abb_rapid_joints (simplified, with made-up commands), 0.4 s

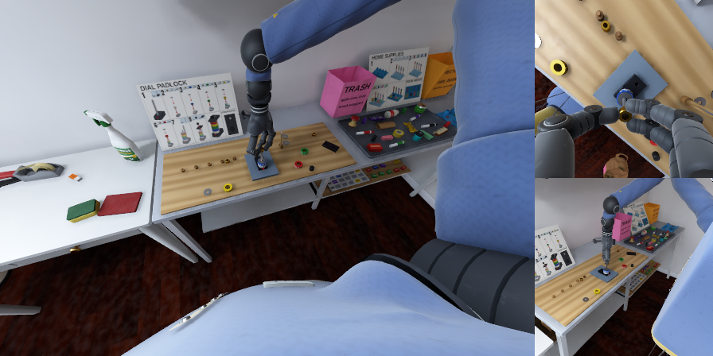R joints 121 27 -125 118 -60 15 -140, 663 -108 122, -1 1 -100, 72 -70 -1, 8, tips 0 -18 159, 15 11 160, -15 15 160. Torso joints 629. Base. Camera 130 -21 638, 60 -13 -79, -21 -98 0
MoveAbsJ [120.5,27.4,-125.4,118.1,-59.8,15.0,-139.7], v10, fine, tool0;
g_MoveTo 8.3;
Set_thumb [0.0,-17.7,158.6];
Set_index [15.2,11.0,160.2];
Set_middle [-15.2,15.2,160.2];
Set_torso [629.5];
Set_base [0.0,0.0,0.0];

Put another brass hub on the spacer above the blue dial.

MoveAbsJ [119.3,27.3,-125.7,117.9,-59.4,13.7,-139.8], v40, fine, tool0;
g_MoveTo 0.0;
Set_thumb [0.0,-15.6,157.5];
Set_index [15.2,9.6,159.7];
Set_middle [-15.2,12.3,158.3];
Set_base [0.1,0.0,0.0];
